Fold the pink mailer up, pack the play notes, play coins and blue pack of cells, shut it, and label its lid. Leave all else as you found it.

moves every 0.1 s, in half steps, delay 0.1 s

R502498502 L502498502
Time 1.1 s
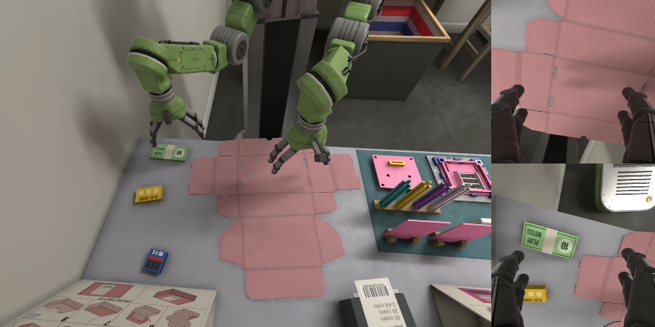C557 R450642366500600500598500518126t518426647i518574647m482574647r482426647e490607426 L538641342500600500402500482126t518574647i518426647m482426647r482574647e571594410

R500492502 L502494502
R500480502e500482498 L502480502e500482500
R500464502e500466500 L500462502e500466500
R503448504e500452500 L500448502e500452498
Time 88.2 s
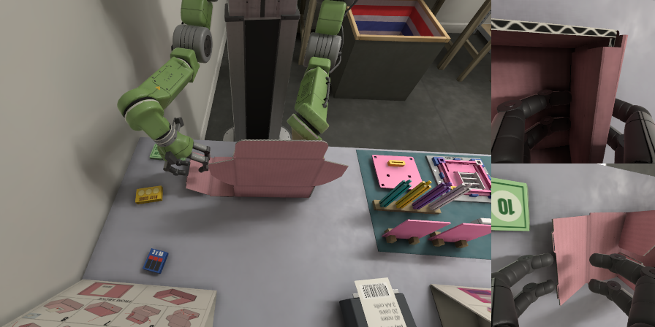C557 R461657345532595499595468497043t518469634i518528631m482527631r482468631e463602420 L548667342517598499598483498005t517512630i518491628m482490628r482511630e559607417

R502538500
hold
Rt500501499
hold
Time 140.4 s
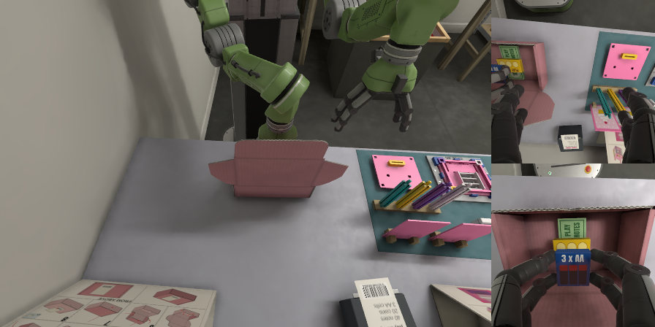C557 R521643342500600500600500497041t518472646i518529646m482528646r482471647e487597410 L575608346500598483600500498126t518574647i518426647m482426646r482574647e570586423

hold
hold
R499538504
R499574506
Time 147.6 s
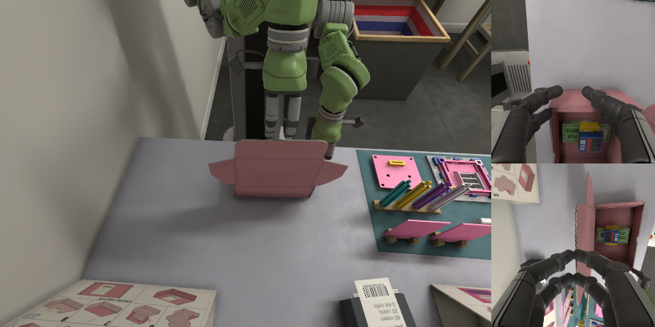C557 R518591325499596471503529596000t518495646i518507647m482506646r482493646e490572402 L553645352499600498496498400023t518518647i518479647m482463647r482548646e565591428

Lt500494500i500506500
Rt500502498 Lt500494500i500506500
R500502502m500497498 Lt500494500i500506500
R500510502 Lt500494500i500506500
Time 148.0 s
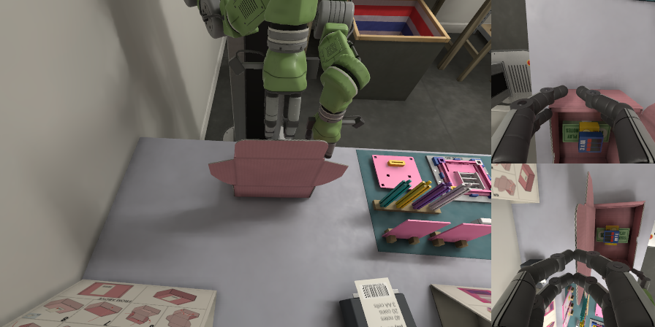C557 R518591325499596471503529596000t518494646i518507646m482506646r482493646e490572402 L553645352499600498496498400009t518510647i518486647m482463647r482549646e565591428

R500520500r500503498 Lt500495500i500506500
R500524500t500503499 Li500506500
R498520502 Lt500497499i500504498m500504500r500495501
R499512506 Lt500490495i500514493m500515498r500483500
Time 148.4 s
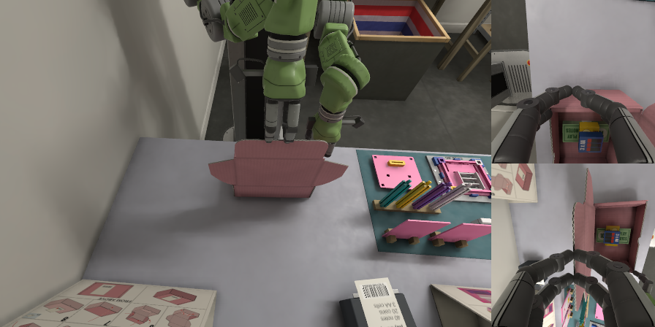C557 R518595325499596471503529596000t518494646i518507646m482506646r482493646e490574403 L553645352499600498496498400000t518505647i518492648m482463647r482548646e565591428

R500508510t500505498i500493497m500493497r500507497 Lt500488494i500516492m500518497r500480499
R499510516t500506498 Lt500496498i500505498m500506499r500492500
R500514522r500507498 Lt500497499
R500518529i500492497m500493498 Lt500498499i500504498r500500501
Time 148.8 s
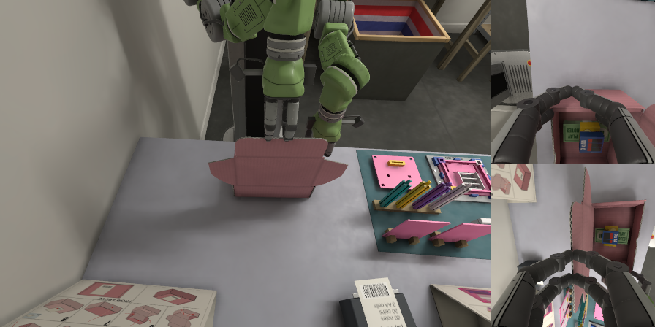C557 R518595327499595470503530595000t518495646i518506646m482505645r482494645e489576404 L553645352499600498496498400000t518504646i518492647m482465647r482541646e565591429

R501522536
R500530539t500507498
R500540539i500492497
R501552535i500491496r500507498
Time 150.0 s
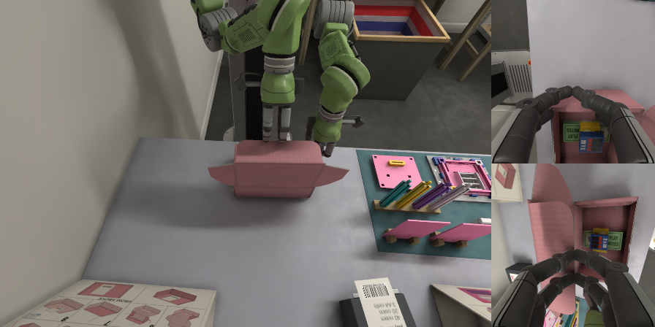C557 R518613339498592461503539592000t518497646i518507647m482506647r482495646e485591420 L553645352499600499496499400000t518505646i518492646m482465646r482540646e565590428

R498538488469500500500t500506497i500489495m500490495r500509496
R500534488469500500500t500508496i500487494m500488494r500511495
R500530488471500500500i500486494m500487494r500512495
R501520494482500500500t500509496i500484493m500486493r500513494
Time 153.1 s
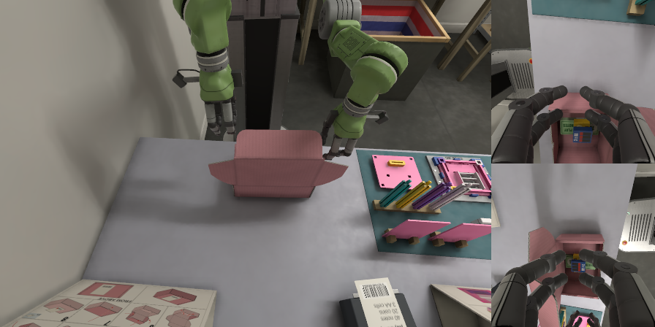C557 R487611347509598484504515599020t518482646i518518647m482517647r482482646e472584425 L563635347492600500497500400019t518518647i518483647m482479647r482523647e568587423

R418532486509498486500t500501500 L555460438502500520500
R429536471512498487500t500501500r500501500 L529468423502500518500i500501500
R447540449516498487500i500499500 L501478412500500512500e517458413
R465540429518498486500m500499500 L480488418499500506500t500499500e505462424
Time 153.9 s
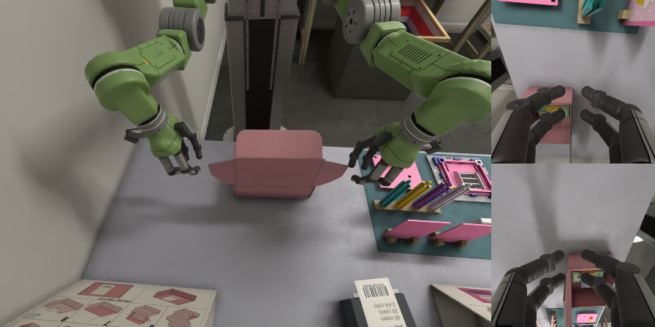C557 R467626328526597502503497600021t518482646i518518647m482518647r482482646e463582403 L571626322474597503496502400021t518518647i518481647m482482646r482519647e576574398

R505496503
hold
hold
hold
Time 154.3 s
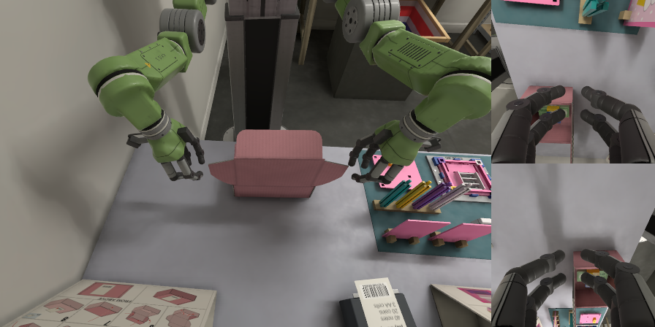C557 R469626327526597500504499600020t518482646i518518647m482518647r482482646e463582401 L571626323474597502497501400021t518518647i518481647m482482646r482519647e576575398

R502500500 L500502500
R502500500 L502502500
hold
hold
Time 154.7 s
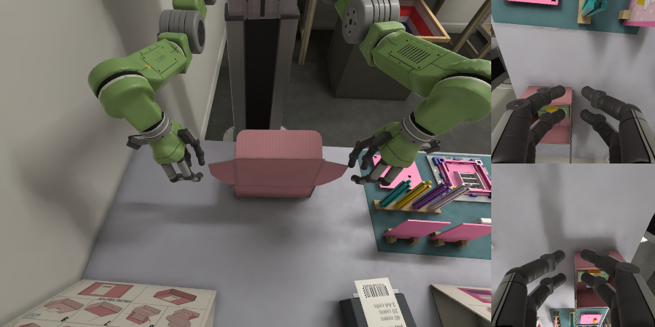C557 R469626326525597500504499600020t518482646i518518647m482518647r482482646e463582401 L571626323474597502497501400021t518518647i518481647m482482646r482519647e576575398

hold
hold
R523500502 L476498505
R544498504 L456498505502500500500
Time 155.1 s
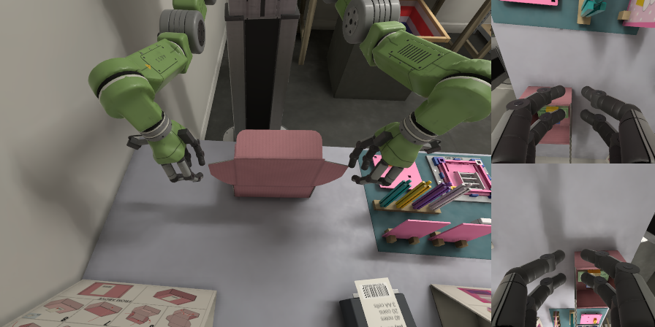C557 R469626326525597500504499600020t518482646i518518647m482518647r482482646e463582401 L571626323474597502497501400021t518518647i518481647m482482646r482519647e576575398

R556498505502500500500 L444498507
R556496505 L444496505
R556498503 L444496505500502500500
R552498504t500502500i500497500m500497500r500502500 L448496504t500497500i500504500m500502500r500497500
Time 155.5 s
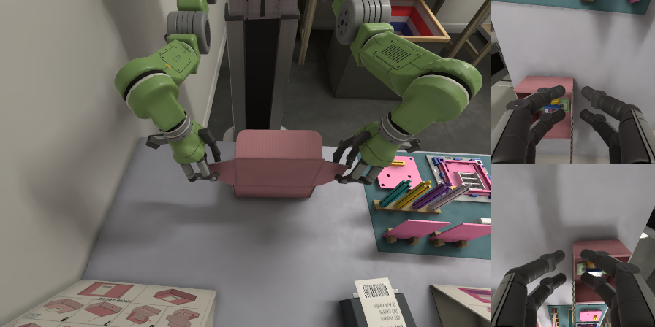C557 R480626326525597501504498600020t518482646i518518647m482518647r482482646e467583401 L560626323475597503497502400021t518518647i518481647m482482646r482519647e572576398

R533498504t500504500i500495500m500495500r500504500 L466498505t500495500i500506500m500505500r500495500
Rt500504500i500495500m500495500 L487500505502500502500t500495500i500506500r500495500
Rt500504500i500495500m500495500r500504500 Lt500495500i500506500m500505500r500495500
Rt500504500i500495500m500495500r500504500 Lt500495500i500506500m500505500r500495500
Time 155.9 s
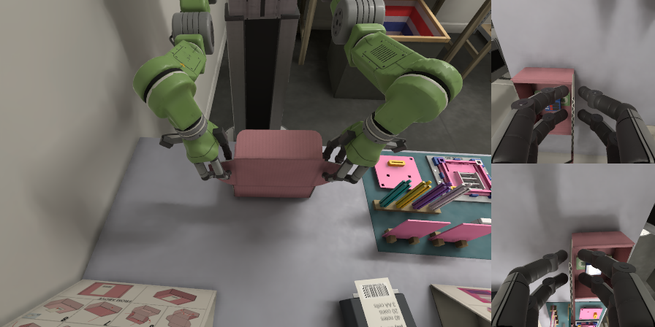C557 R486626326526597501504498600012t518486646i518514647m482514647r482485646e470584401 L554626324474597504496503400010t518513647i518487647m482486647r482514647e569576398

Rt500504500i500495500m500495500r500504500 Lt500495500i500506500m500505500r500495500
Rt500504500i500495500m500495500r500504500 L500498502t500495500i500506500m500505500r500495500
Rt500505500i500495500m500495500r500504500 Lt500495500i500505499m500505500r500494500
R500498502502500500500t500505500i500495500m500495500r500504500 Lt500500499i500501499m500505500
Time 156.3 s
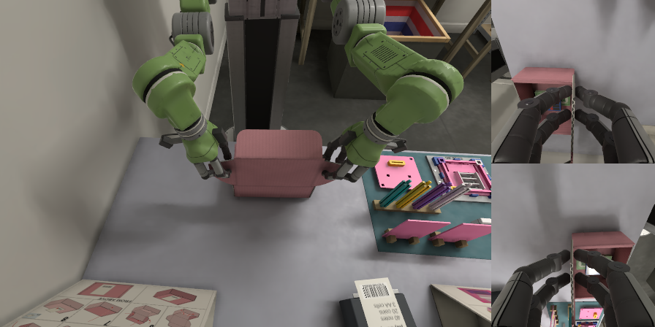C557 R486626326526597501504498600002t518491647i518508647m482508647r482490646e470584401 L554626324474597504496503400000t518508647i518492648m482491647r482509647e569576398

Rt500499500i500499500m500499500r500504501 Lt500496498i500508497m500505498r500495498
Rt500505497i500492496m500493496r500506497 Lt500491495i500516492m500512493r500488493
R500500502t500510495i500484492m500485492r500513493 Lt500486493i500522488m500518489r500481489
Rt500515493i500479489m500480489r500519490 Lt500486493m500519490r500481489
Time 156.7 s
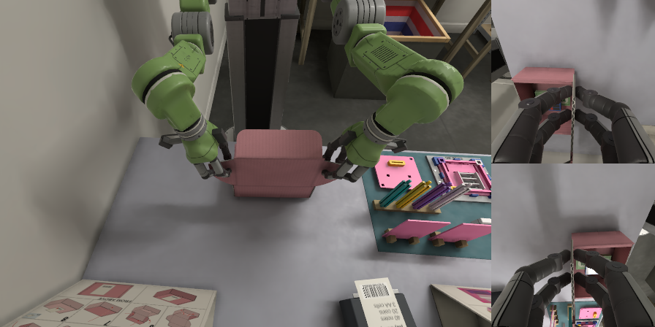C557 R486626326526597502504497600000t518492646i518507647m482507647r482491647e470583401 L554626324474597504496503400000t518507646i518493647m482493646r482507647e569576398

Rr500518491 Li500521489m500518491
Lr500482490
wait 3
R501498504498504500500 L501498504498496500500
R502498510498520500500 L500498510498480500500
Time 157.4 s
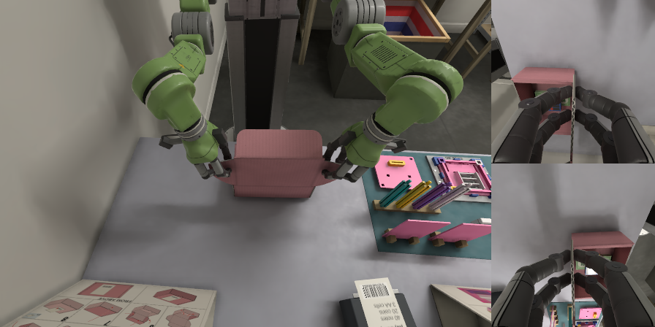C557 R486626326526597502504497600000t518493646i518506647m482506646r482492646e470583401 L554626324474597504496503400000t518507646i518494647m482493646r482507646e569576398

R502498518496538501500e500518533 L500498518496462501500
R502498522496548499500 L498496523496452499500
R505498524496550499500 L496496523496450499500
R506500521496550499500 L496498521496450501500
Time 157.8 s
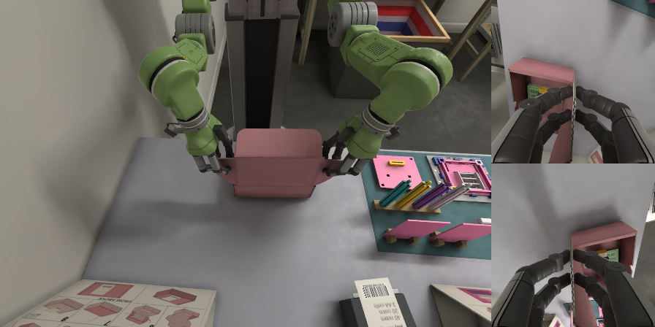C557 R486626329525597492530500595000t518492646i518506647m482506646r482493646e470587407 L554626326475597494523500403000t518507646i518494647m482493646r482506646e569581405

R508502519496550499500 L494502520496452503500
R510500518496550499500 L494502520496452503500
R510500518498550498500 L491500518496450501500i500519490r500483491
R511498516498550498500 L489500518498450500500
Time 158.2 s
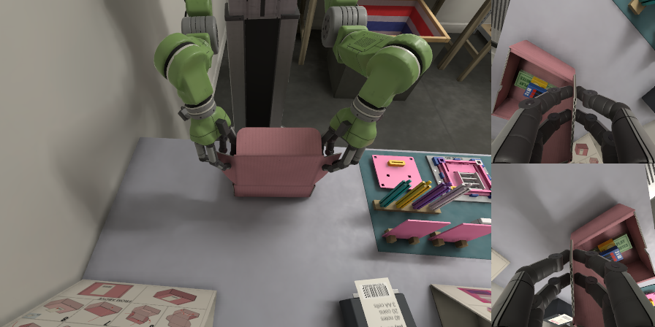C557 R488626332520596481561502579000t518492646i518506646m482506646r482493646e471593415 L553626330478596483554498416000t518507646i518494647m482493646r482506646e568587413

R511500514500550498500 L487498517498450502500
R513500514500550498500 L486500513500450502500
R515500511500550498500 L486500511500448502500
R516500511498550498500 L486500511498448502500
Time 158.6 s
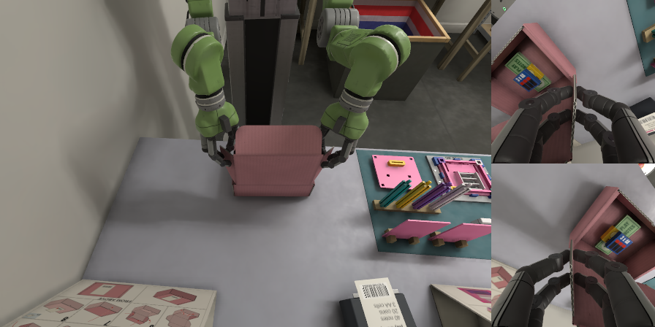C557 R490626335514596475585502553000t518492646i518506646m482506646r482492646e472596421 L551626332484596476580498440000t518507646i518494647m482492646r482506646e566591420

R516500509498550498500 L486500511498450500500
R516500509497550496500 L484500511496450501500
R516500509495550497500 L484500509496450503500
R518502509493550497500 L484502511495450503500
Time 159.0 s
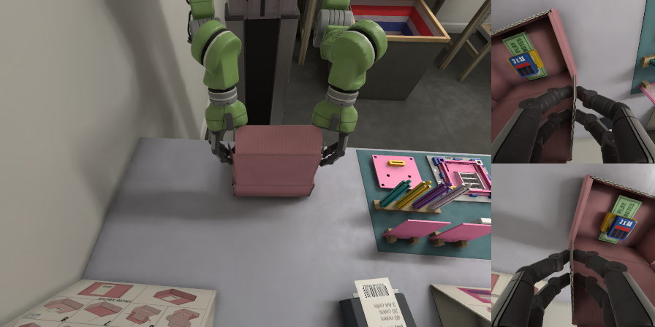C557 R493626336505595470598501520000t518492646i518506646m482506646r482492646e474598423 L548626334492595469596499471000t518507646i518494647m482493646r482506646e565594424

R516502511491546498500 L486504511493452504500
R512508518481530498500 L489508518482468504500
R505514525471512498500 L495514525474486501500
R502518532465502499500 L500518533467496500500
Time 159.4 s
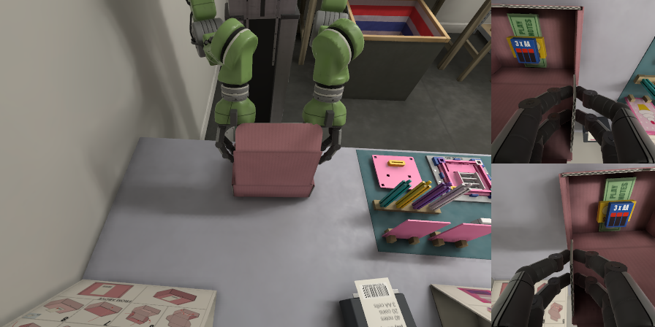C557 R495627338497592460600500494000t518492646i518506646m482506646r482492646e475601428 L546627336499592460600500498000t518507646i518494647m482493646r482506646e564598429

R502520530464500501500 L500520531465500501500
R502522528464500501500 L502522528464500503500m500519490
R501524526464500501500 L501524526464500503500
R501524524464500501500 L501526524464500501500
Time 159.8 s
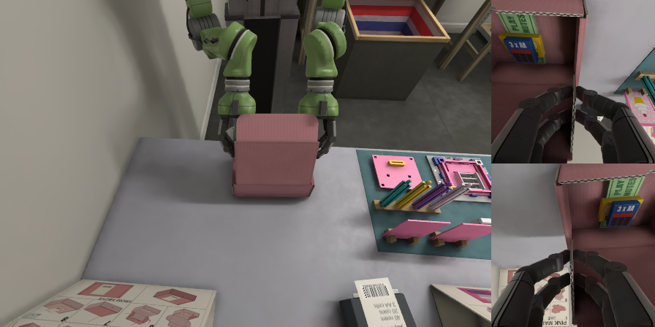C557 R495631344497579439600499493000t518492646i518506646m482506646r482492646e469607446 L546631342499579439600501499000t518507646i518494647m482493646r482506646e568604447

R500526522464500501500 L500528522464500501500
R500528520464500501500 L502528522464500501500
R500528520464500501500 L502530520464500501500
R500530518462498502500 L504532518464500501500
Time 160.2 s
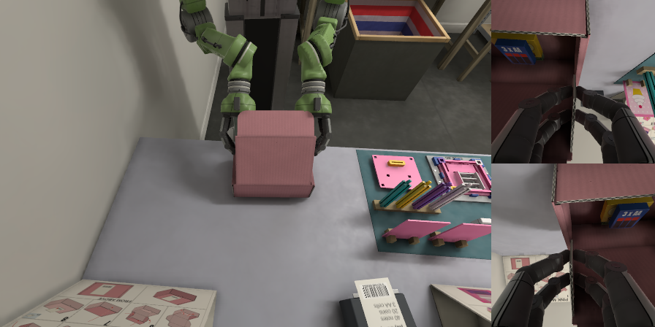C557 R496636347495562422600498493000t518492646i518506646m482506646r482492646e461607460 L546635346498561421600501499000t518507646i518494647m482493646r482506646e575605464

R501528516466498503500 L501530516468500502500
R502518512478498500500 L500522512480502502500
hold
R500502500 L500504502498500500500
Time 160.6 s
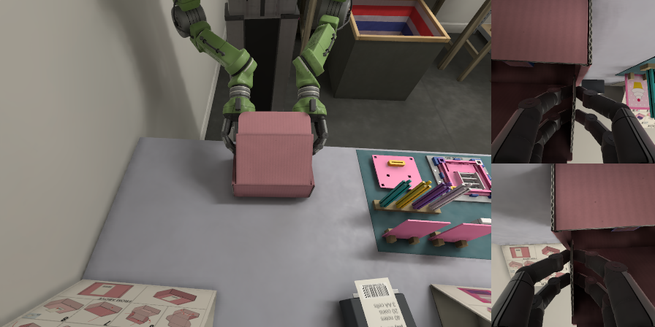C557 R496640350496546411600498494000t518492646i518506646m482506646r482492646e453607467 L546639348497546411600502498000t518507646i518494647m482493646r482507646e580605473

R500500500498500500500
hold
hold
Rt500510495i500486493m500486493r500514493 L500502500
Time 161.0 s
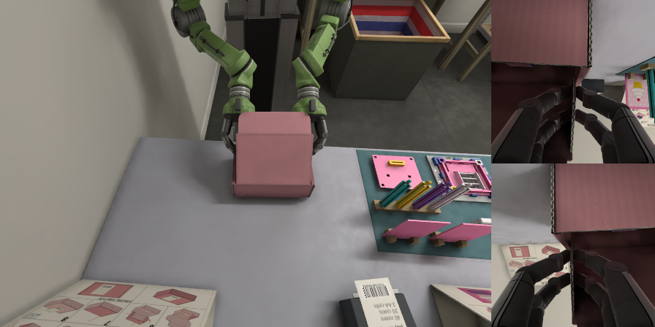C557 R496640350496545411600498494000t518492646i518506647m482506646r482492646e453606468 L546639348497545411600502498000t518507646i518494647m482493646r482507646e580605473

Rt500504498i500495498m500495498r500505498
Rt500499500i500501500m500501500r500499500
Rt500499500m500501500r500499500
Rt500499500i500502500m500502500r500499500
Rt500498500i500502500m500502500r500498500 Li500518491
Rt500495500i500507500m500506500r500495500
Rt500495500i500507500m500506500r500494500
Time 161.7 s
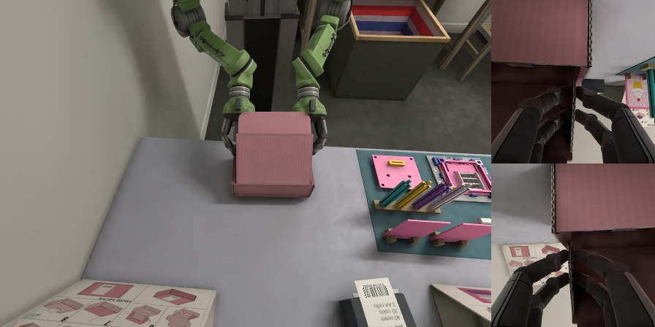C557 R496640350496545411600498494003t518489647i518508647m482508647r482489647e453606468 L546639348497545411600502498000t518507646i518494647m482493646r482507646e580605473

Rt500496499m500505500r500496500
Rt500499500r500499500
Rt500501500
hold
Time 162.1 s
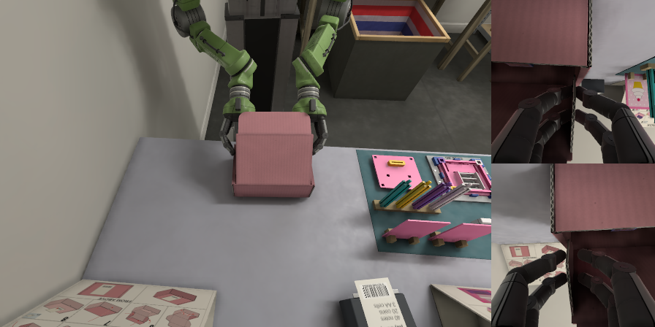C557 R496640350496545411600498494015t518484647i518515647m482514647r482485647e453606468 L546639348497545411600502498000t518507646i518494647m482493646r482506646e580605473

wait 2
R501498504
R501486524
R501474547t500498500i500503500m500503500r500498500
R493470556500504500500t500497500r500497500
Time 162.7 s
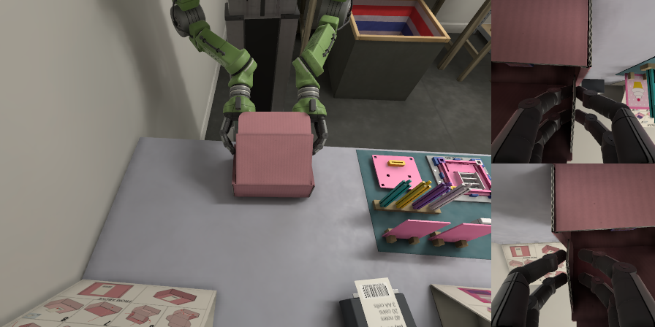C557 R496639352496545411600498494014t518485647i518515647m482515647r482485647e452606468 L546639348497545411600502498000t518507646i518494647m482493646r482506646e580605473

R480472551500508500500i500503500m500503500
R447478531500518500500
R421482512504526499500
R421468491518524498500
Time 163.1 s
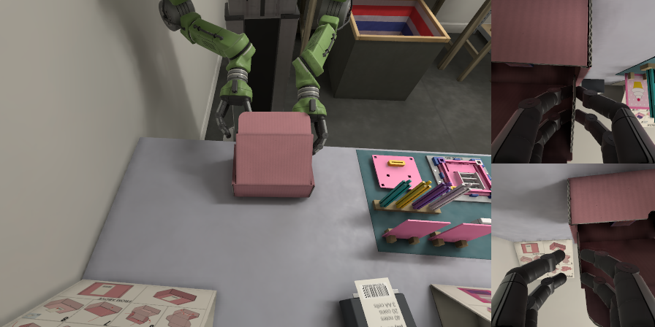C557 R491633361491545411599498488020t518482647i518518647m482518647r482482647e443602472 L546639348497545411600502498000t518507646i518494647m482493646r482507646e580605473

R438448478536516497500
R460430465552504494500e603506453 Le500502500
R480424459561494490500e607502393 Le500504500
R502430451567488489500 Lm500520489
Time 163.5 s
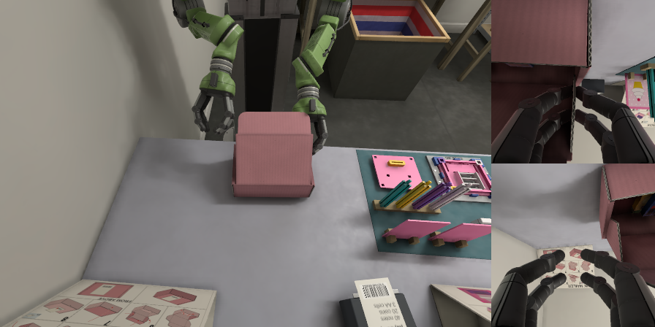C557 R477625358482564425597500477020t518482647i518518647m482518647r482482647e456602473 L546639348497545411600502498000t518507646i518494647m482493646r482506646e580605473

R524444446569486488500
R551462441565484489500
R572482441560482492500
R587500448552484494500
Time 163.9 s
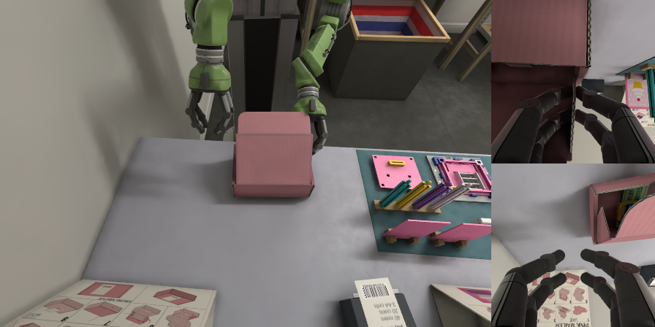C557 R481615349494592460599501487020t518482647i518518647m482518647r482482647e471597438 L546639348497545411600502498000t518507646i518494647m482493646r482506646e580605473

R596514458544488495500e540430392 Le498502498
R602524467534492495500
R603530475528498496500
R582526484518500498500
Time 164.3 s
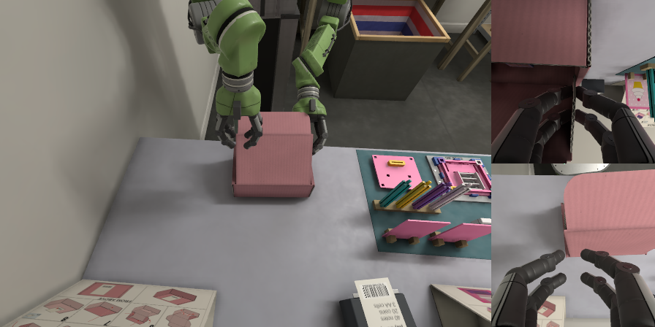C557 R500617341499600492600501496020t518482647i518518647m482518647r482482647e479583414 L546639348497545411600502498000t518507646i518494647m482493646r482506646e580606473

R544514493508500498500
hold
L500500502500500500500
hold
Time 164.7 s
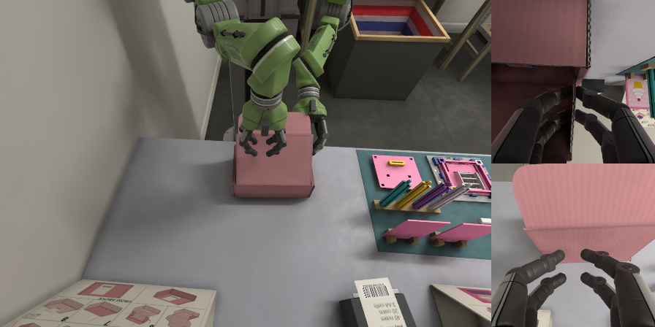C557 R511621338499600501600501496020t518482647i518518647m482518647r482482647e485581407 L546640348497545411600502498000t518507646i518494647m482493646r482506646e580606473

hold
hold
hold
R499500504
Lt501486493i499517492
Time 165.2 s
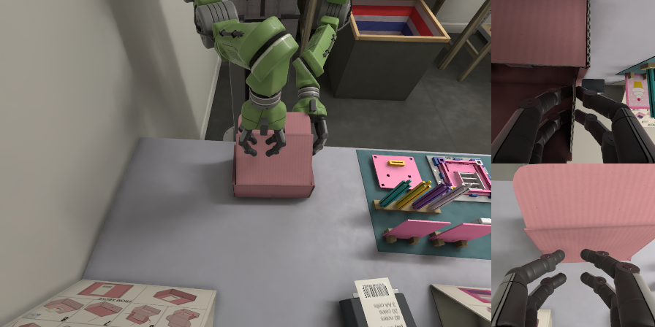C557 R511621339500600500600500496020t518482647i518518647m482518647r482482647e484581407 L546640348497545411600502498000t518507646i518494647m482493646r482506646e580606473

hold
hold
R499514504
R499530506
R499532504
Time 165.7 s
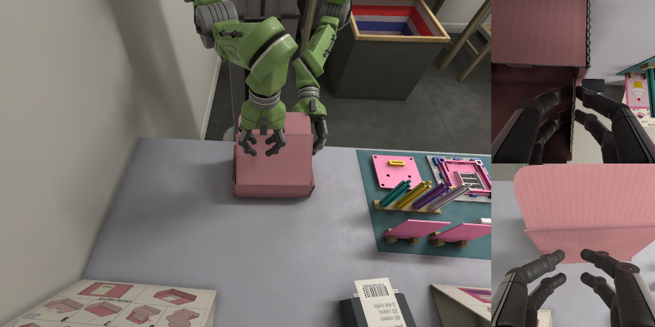C557 R511622339500600500600500496020t518482647i518518647m482518647r482482647e484582407 L546639348497545411600501498000t519507646i518494647m482493646r482506646e580606473

R500522502500498500500
R500512500
Lt500489495i500514494m500515492r500487494
Lt500496498i500505498m500505497r500495498
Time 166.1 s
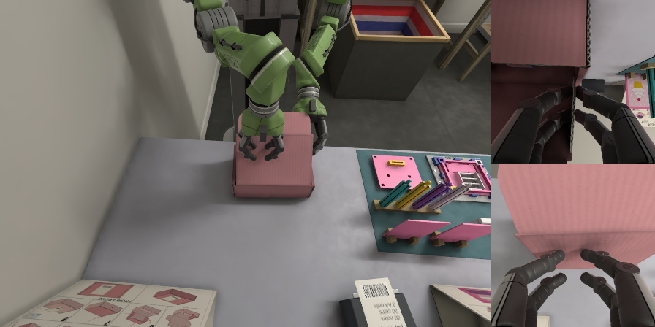C557 R511627339500600500600500497020t518482647i518518647m482518647r482482647e484585408 L546639348497545411600501498000t519507646i518494647m482493646r482506646e580606473

Lt500501500i500499500m500499500r500501500
Lt500501500i500499500m500499500r500501500
Lt500502500i500498500m500499500r500502500
L498500500t500502500i500498500m500498500r500502500
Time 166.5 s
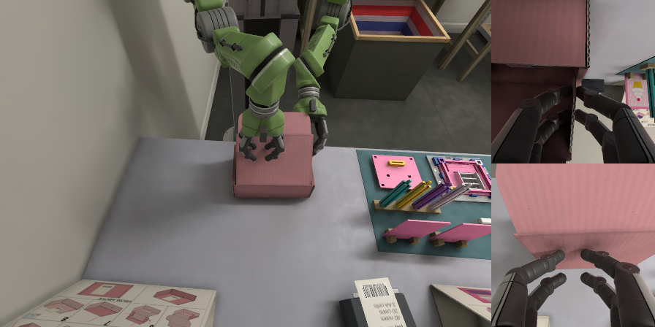C557 R511627339500600500600500497020t518482647i518518647m482518647r482482647e484585408 L546640348497545411600502498001t518509647i518492647m482491646r482508646e580606473

Lt500505500i500493500m500495500r500506500
Lt500505500m500495500
Lt500503500r500505500
Lt500501500
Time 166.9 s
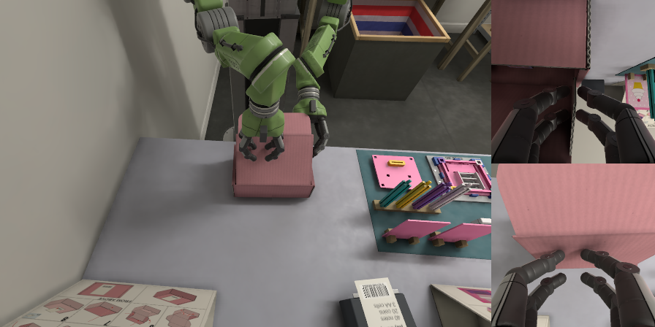C557 R511627339500600500600500497020t518482647i518518647m482518647r482482647e484585408 L546640348497545411600502498011t518514647i518487647m482487646r482512646e580606473

Li500499499
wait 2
Rt501500500
L499496506
L499486527
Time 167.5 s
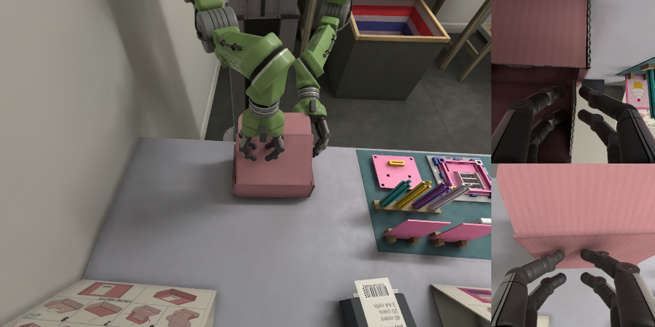C557 R511627339500600500600500497020t518482647i518518647m482518647r482482647e484585408 L546640348497545411600502498014t518515647i518485646m482485646r482515646e580606473

L502476549
L507470558500498500500
L518470551500494500500
Rt500499500 L549476531500484500500
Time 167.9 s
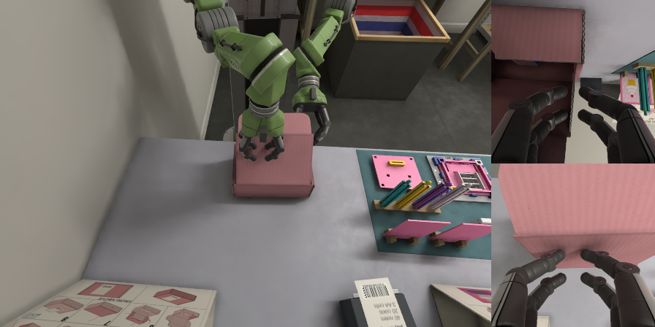C557 R511627339500600500600500497019t519483646i518518647m482518647r482482647e484585408 L547635357498545411600502499014t518515647i518485646m482485646r482515646e585603479

L576482511502476500500
L571476510512476500500
L549462519525482501500
L517446533541494502500
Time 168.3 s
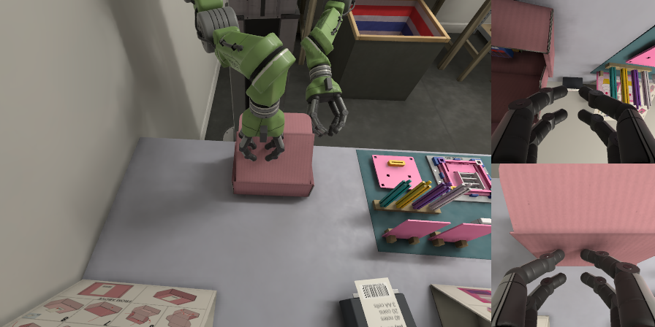C557 R511627339500600500600500497020t519482647i518518646m482518647r482482647e484585408 L561630360510550414599502513014t518515647i518485646m482485646r482515646e585600485

L486436544554504504500
L451446538554512504500
L425466523547514503500
L406484509539514502500
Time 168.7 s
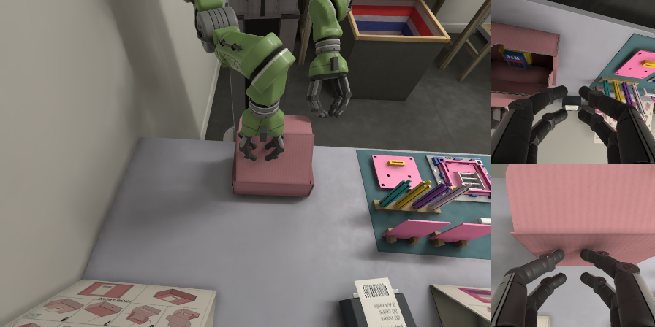C557 R511627339500600500600500497020t519482647i518518647m482518647r482482647e484585408 L556621368507576435599500510014t518515647i518485646m482485646r482515646e580600478

L398494500533514502500
L394498499531516502500
L400498500529514502500
L433498501521510502500
